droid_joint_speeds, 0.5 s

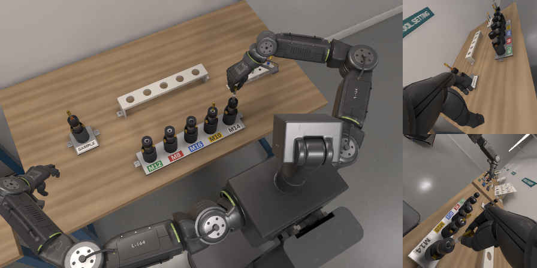R joints 103 54 -100 106 123 -60 -45, 464 -131 243, 0 0 -100, 0 100 0, 2, tips 14 29 105, 13 50 106, 6 37 54, -8 36 48, -18 34 44. L joints 121 86 -126 67 129 -73 -72, 444 564 202, 0 0 -100, -70 71 0, 51, tips 13 -8 105, 20 -71 105, 5 -71 106, -8 -34 56, -18 -33 50. Torso joints 773. Base. Camera -79 367 1284, 38 -26 -89, -48 -87 5

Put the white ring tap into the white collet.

[-0.02, 0.02, -0.07, 0.02, -0.02, 0.07, -0.04, 1.00, 0.000, 0.000, 0.000, 0.000, 0.000, 0.000, 0.000, 0.000, 0.000, 0.000, 0.000, 0.000, 0.000, 0.000, 0.000, 0.00, 0.00, 0.00, 0.00, 0.00, 0.00, 0.00, 0.36, 0.000, 0.000, 0.000, 0.000, 0.000, 0.000, 0.000, 0.000, 0.000, 0.000, 0.000, 0.000, 0.000, 0.000, 0.000, 0.000, 0.000, 0.000, 0.000]
